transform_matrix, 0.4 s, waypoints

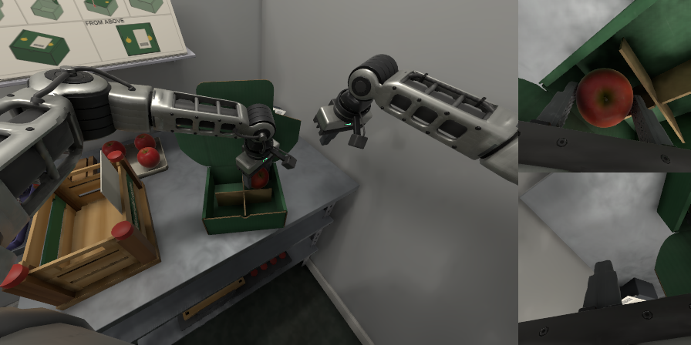R 587 -64 173, 35 17 -92, -46 89 -2, 0. L 506 108 74, 20 7 -98, -84 53 -13, 68. Base. Head 13 46. Camera 119 17 498, 68 15 -72, 22 -98 0
right matrix: -0.814 -0.464 0.350 0.587 -0.434 0.886 0.166 -0.064 -0.387 -0.017 -0.922 0.173; gripper: 0.000
left matrix: -0.511 -0.837 0.196 0.506 -0.845 0.531 0.067 0.108 -0.160 -0.131 -0.978 0.074; gripper: 0.068
base: 0.000 0.000 0.000
head: 0.219 0.801

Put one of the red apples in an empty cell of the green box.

right gripper: 0.004
left matrix: -0.511 -0.837 0.197 0.506 -0.845 0.531 0.065 0.107 -0.159 -0.133 -0.978 0.066; gripper: 0.064
